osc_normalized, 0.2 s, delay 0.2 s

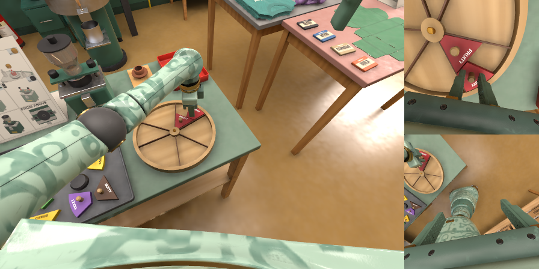R 362 -197 1285, 0 0 -100, 0 -100 0, 110. L 566 77 846, 1 -1 -100, 99 10 1, 25. Base. Camera 122 5 1396, 53 4 -85, 8 -100 0

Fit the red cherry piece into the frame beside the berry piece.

[0.000, 0.000, 0.000, 0.000, 0.000, 0.000, -1.00, -0.062, 0.073, 0.078, -0.001, -0.003, 0.048, 0.55, 0.000, 0.000, 0.000]
